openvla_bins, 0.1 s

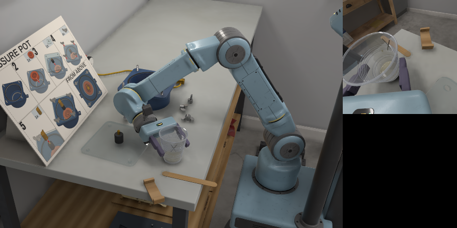R -24 101 1110, 50 74 -46, -84 27 -47, 72. Camera 732, 3 -84 -55

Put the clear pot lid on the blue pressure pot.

122 123 130 128 128 128 254
